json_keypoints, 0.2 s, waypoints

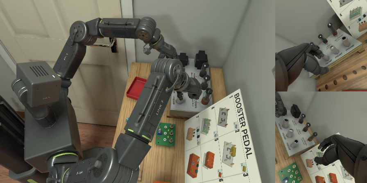R 559 -135 241, 0 0 -100, 100 0 0, 26, tips 13 20 104, 20 58 105, 5 59 105, -9 34 55, -18 33 50. L 590 86 186, -1 1 -100, -92 40 1, 37, tips 13 -14 105, 20 -64 106, 5 -64 105, -9 -34 55, -18 -33 50. Base. Camera 274 -488 809, 18 60 -78, 94 -33 -4
{"right": {"points": [559.1, -134.8, 360.8, 535.9, -134.9, 240.8, 581.8, -135.0, 240.7], "thumb": [12.8, 20.3, 104.2], "index": [19.6, 58.3, 104.8], "middle": [5.1, 59.4, 105.0], "ring": [-8.6, 33.7, 54.7], "little": [-18.0, 32.6, 49.6]}, "left": {"points": [591.1, 84.8, 305.8, 564.0, 97.2, 186.2, 616.2, 74.5, 185.5], "thumb": [12.9, -14.4, 104.5], "index": [19.6, -63.6, 105.6], "middle": [5.2, -64.3, 105.3], "ring": [-8.7, -33.9, 55.0], "little": [-17.6, -32.8, 49.9]}, "base": [0.0, 0.0, 0.000]}

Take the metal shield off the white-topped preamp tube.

{"right": {"points": [559.2, -134.8, 360.8, 533.9, -134.9, 240.9, 583.8, -134.9, 240.8], "thumb": [12.8, 18.0, 104.8], "index": [19.6, 60.3, 105.0], "middle": [5.1, 60.4, 105.3], "ring": [-8.7, 33.8, 54.8], "little": [-17.8, 32.2, 50.3]}, "left": {"points": [623.6, 30.9, 286.0, 599.2, 45.4, 166.0, 648.2, 17.0, 166.0], "thumb": [12.9, -14.1, 104.6], "index": [19.6, -62.8, 105.1], "middle": [5.2, -63.4, 104.8], "ring": [-8.8, -34.0, 55.1], "little": [-17.2, -32.8, 49.7]}, "base": [0.0, 0.1, 0.000]}
